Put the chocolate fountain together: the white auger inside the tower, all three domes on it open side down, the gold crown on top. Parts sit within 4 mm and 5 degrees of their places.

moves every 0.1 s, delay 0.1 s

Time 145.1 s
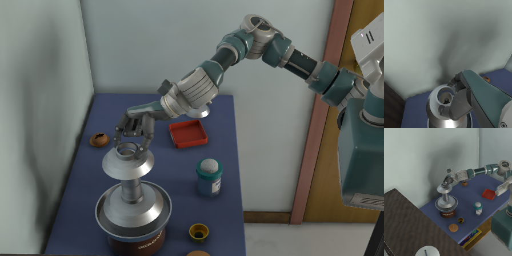C539 R460680456463578449419500559032t515515624i515578625m507545563r490542556l478541551e540649538

R501514499
R502511499
R502509498
R501505499
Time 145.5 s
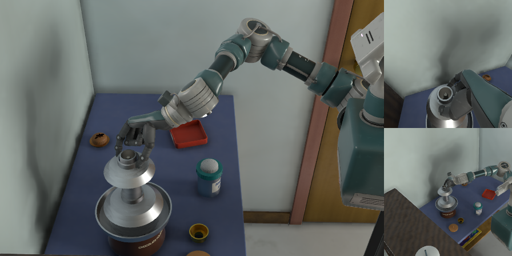C539 R460686457463577449419500559032t514515624i515578625m507545563r490542556l478541551e539651539

hold
hold
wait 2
R501501498
R500503498499500500500
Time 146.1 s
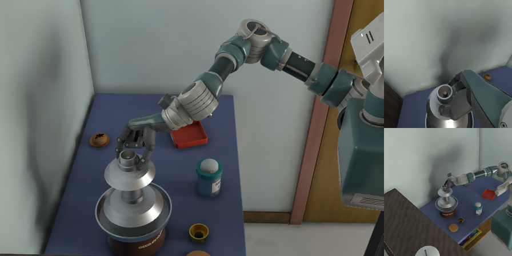C539 R460687457462577449419500559032t514515624i515578625m507545563r490542556l478541551e539651539

R500505498
R501505499
R502505499
R501505499
